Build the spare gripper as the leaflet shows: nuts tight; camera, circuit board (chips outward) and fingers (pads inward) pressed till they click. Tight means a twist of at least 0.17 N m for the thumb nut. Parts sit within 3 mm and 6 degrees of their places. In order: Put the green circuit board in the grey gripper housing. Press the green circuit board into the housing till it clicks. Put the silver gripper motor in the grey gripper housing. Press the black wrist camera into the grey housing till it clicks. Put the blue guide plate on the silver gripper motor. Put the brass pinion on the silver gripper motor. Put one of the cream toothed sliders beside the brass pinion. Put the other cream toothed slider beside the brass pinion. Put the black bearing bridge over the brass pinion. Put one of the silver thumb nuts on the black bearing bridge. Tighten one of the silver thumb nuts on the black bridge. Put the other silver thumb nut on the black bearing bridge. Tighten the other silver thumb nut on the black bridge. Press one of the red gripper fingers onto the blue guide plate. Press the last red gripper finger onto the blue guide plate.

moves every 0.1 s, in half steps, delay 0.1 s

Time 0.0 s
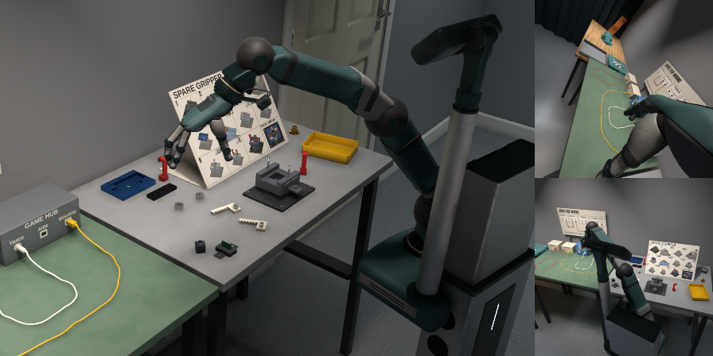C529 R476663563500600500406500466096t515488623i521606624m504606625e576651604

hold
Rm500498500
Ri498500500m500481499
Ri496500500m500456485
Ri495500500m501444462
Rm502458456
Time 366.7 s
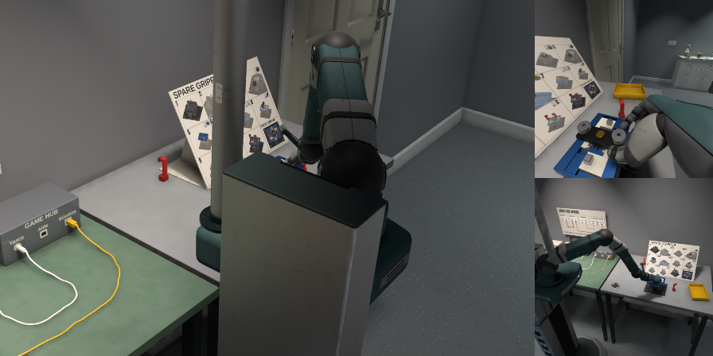C529 R530725680451579537561501579021t515522624i515572626m506543573e542612588

R497496504484476475500
R497498504486476476500
R497498504488474476500
R497496504488474476500
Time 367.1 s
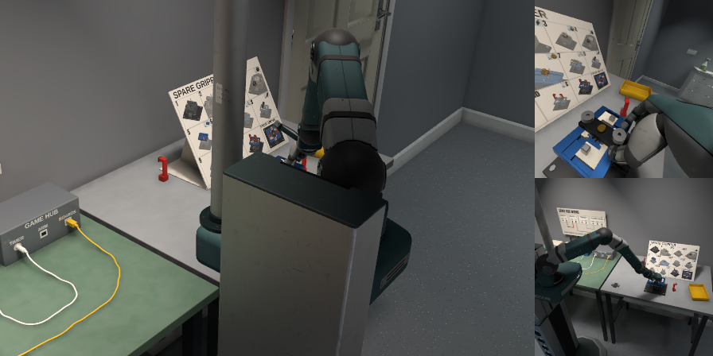C529 R530725680462590520546500589021t515522624i515572626m506543574e542610587

R497496504490472476500
R497498504491472476500
R497498504493472477500
R496498501495470477500
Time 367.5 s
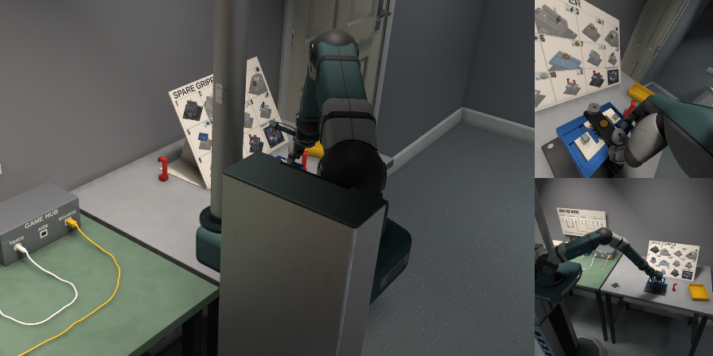C529 R530725680476597507528500596021t515522624i515572626m506543574e541610587

R496498501495470477500
R494500501497472479500
R485498504498480488500t500504500i500494499
R478498501499490494500t500502501i500498500
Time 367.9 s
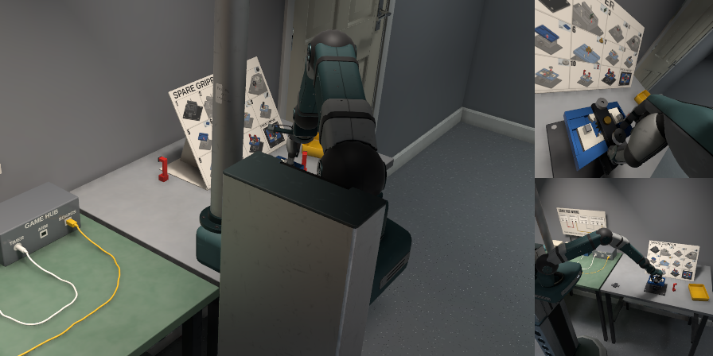C529 R530725680490600501507500600021t515522624i515572626m506543574e540611587

R480498485500496500500t500506499i500493499m500500499
R488500472500498500500t500499500i500501500m500500501
R503498480500500500500t500499500
R517500495500502500500m500500501
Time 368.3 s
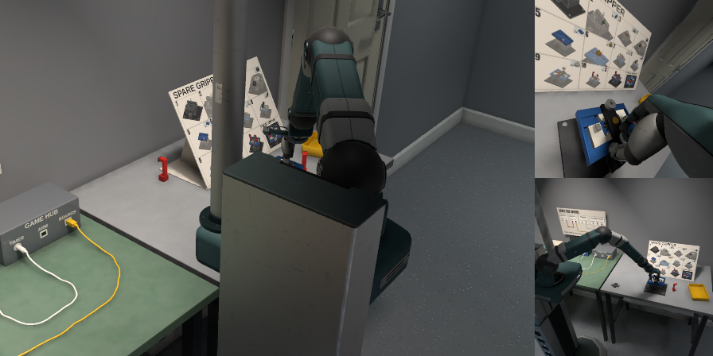C529 R526724677491600500504500600016t515526624i515570625m506543574e538609587

R526500502500504500500i499499500
R533500499500506500500
R532500489i499495500
R526502488500504500500i499493499
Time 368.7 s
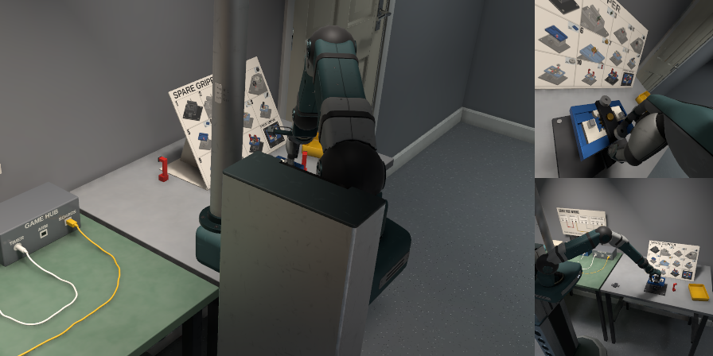C529 R530724677492600501506500600021t515524624i515576626m506543575e540609587

R517500521500504500500i500491499
R510500554i500491499
R499500546i501496499
R487502516500498500500i500501500
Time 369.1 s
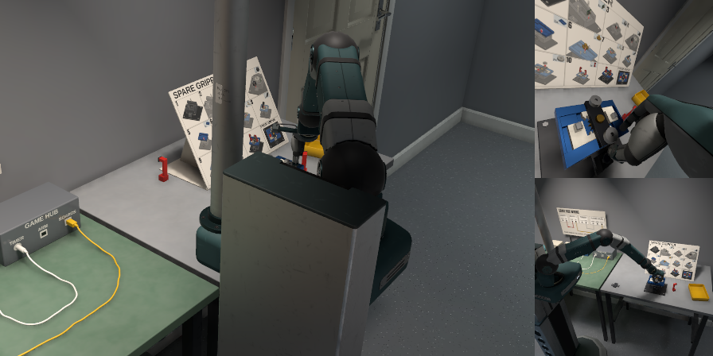C529 R533724683491600501508500600017t515523624i515568625m506543574e542612588

R476498498500496500500
R472498500500496500500
R474500510t505504500i500501500
R478500511502498500500t506506500
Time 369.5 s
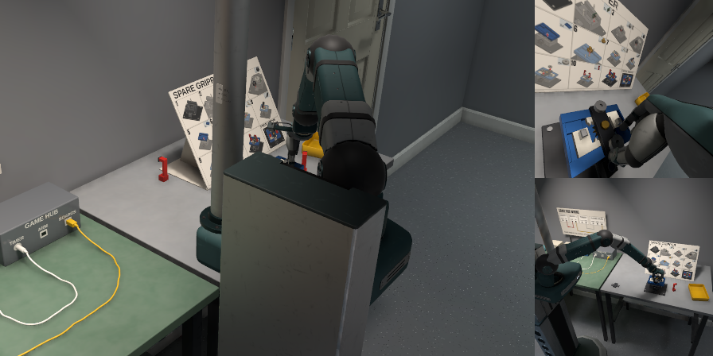C529 R529724683492600500505501600022t512519625i515569625m506543574e540614588

R483498479502498500500t505509499
R492498446t503509499
R505498452t500503499
R517500482500502500500t499499500
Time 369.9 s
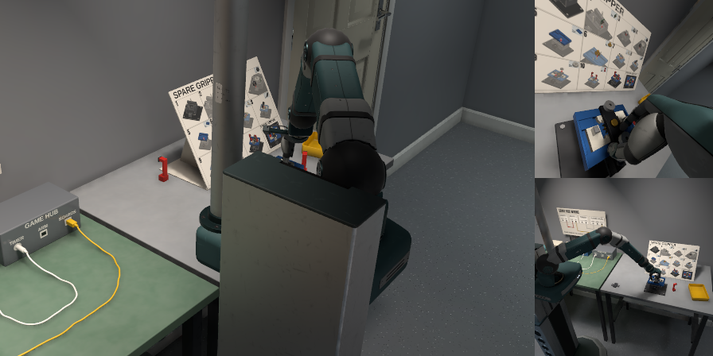C529 R526724678491600501504500600016t517526624i515570625m506543574e538610587

R524502502498504500500t498498500
R531502499498506500500i499496499
R530500488i499494499
R526500488500504500500i499492499
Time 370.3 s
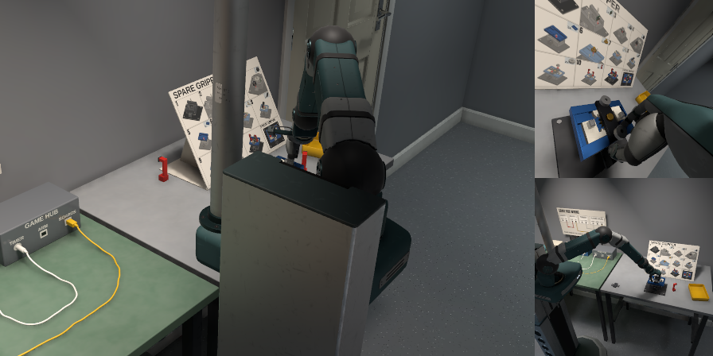C529 R530724677491600501506500600020t515525624i515576626m506543574e540609587

R519500521t500499500i500490499
R510502554i501491499
R497502546i501497500
R485500516500498500500i500502500
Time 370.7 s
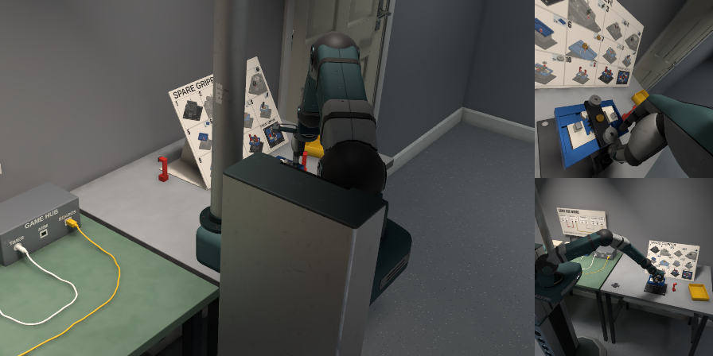C529 R533724683491600500508500600016t515524624i515567625m506543574e542612588

R476496498500496500500
R472498500500496500500t504503500
R474500510t505504500
R478500511502498500500t506506500
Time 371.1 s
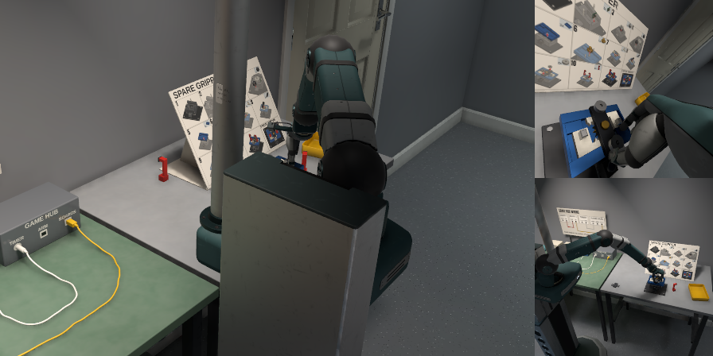C529 R529724683492600500505501600022t512519625i515569625m506543574e540614588

R485498477502498500500t505509500
R492500444t503510499
R505498454t500504499
R515498484500502500500t498499500
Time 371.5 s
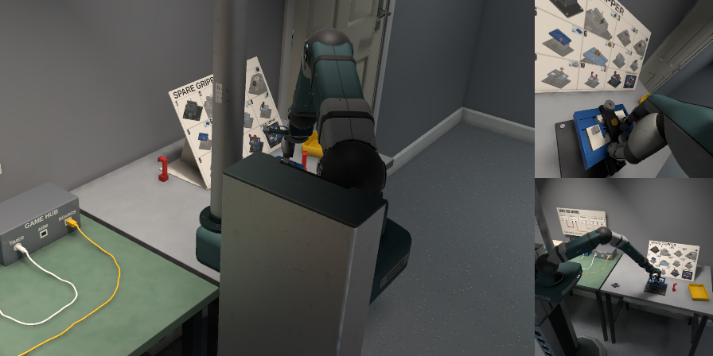C529 R526724678491600501504500600015t517526624i515570625m506543574e538610587

R524502500498504500500t498497500i500497500
R533500499
R532500489500504500500i499494499
R526500488500504500500i500492499
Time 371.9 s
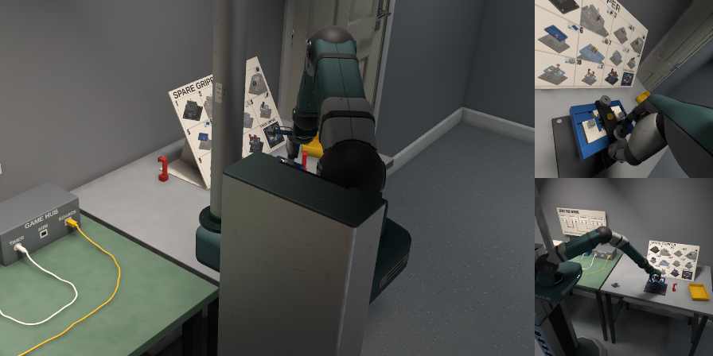C529 R531724678492600501506500600020t516524624i515575626m506543574e540609587

R517502521i500490499
R508500554498502500500i501491499
R497500546i500497499
R487500516500498500500i500502500
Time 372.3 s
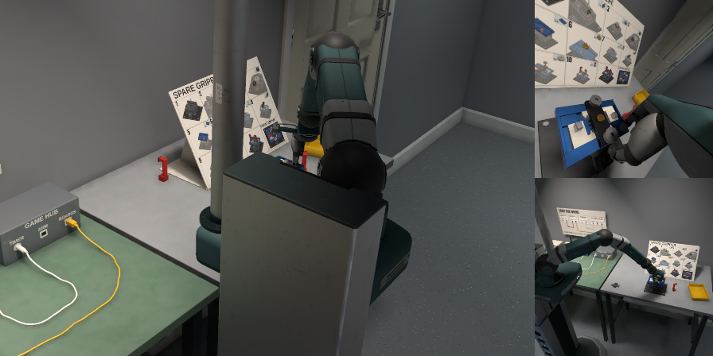C529 R533724683491600500508501600016t515523624i515567625m506543574e542612588

R478498499502496500500
R474500500502496500500i500503501
R472500510t505504500
R476500510502498500500t506506500i500501500
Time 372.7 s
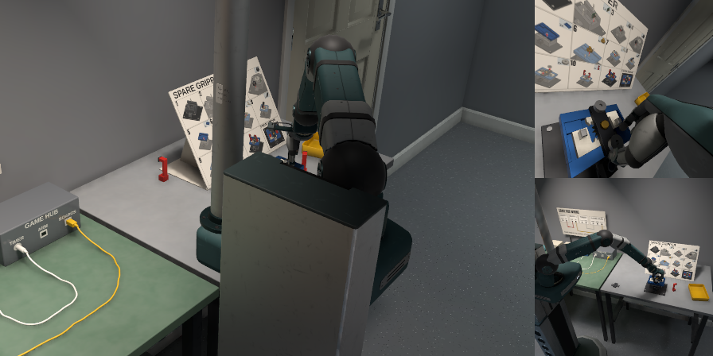C529 R529724683491600500506501600022t511519624i515569625m506543574e540614588

R483498479502498500500t506508500
R494500446500498500500t503509499
R505498452500500500500t500503499
R517498484500502500500t498499500
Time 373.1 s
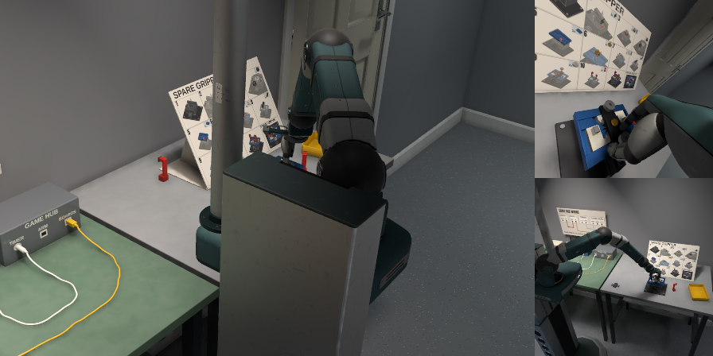C529 R526724678491600500504500600016t517526624i515570625m506543574e538611587

R524502500498504500500
R531500499498504500500i499495499
R530500488500504500500i499494499
R526500488500504500500i499492499
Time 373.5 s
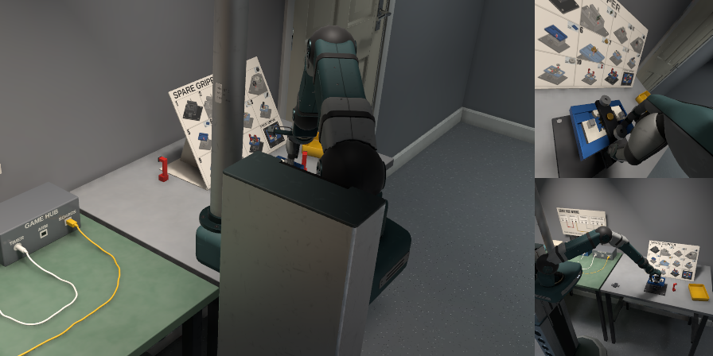C529 R530724677492600500506500600020t516524625i515576626m506543574e540609587

R517500521i500490499
R508500554i501490499
R497500546i501496500
R487500516i500502500
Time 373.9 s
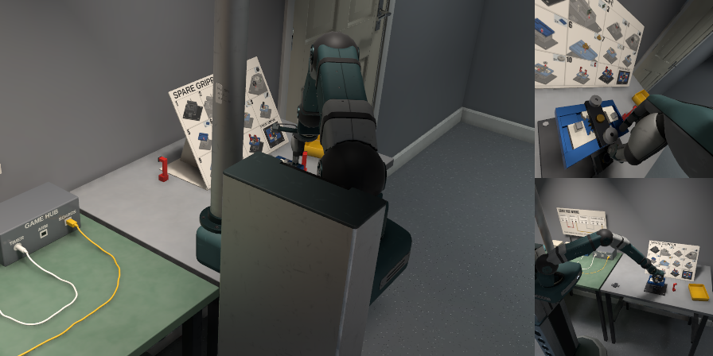C529 R533724683492600500508500600016t515523625i515566625m506543574e541612588

R478498499502498500500
R474500500502496500500i500503500
R481500503t505504499
R491500503t506506499
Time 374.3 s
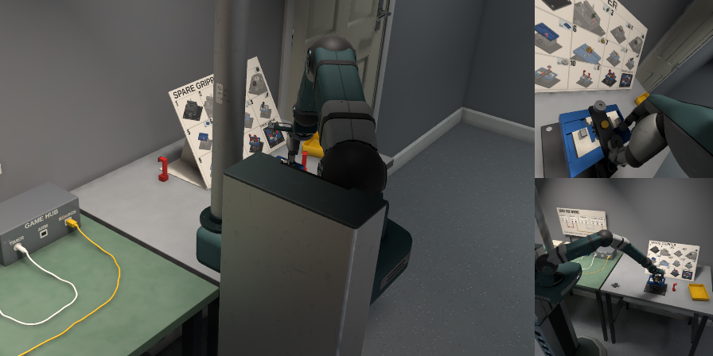C529 R529724683491600500506500600022t511519625i515569625m506543574e540614588

Rt506508499
Rt505508499
Rt504509499
Rt503509499
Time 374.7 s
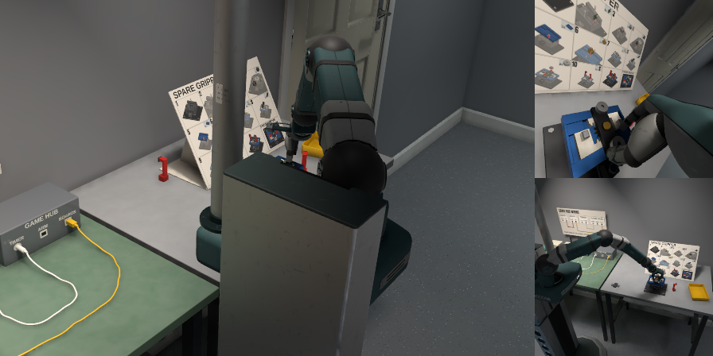C529 R529724683491600500506500600022t516520625i516569625m506543574e539614588

R493498507t502510499
R486498514500498500500
R485498490t500510498
R491500452500498500500t499509498
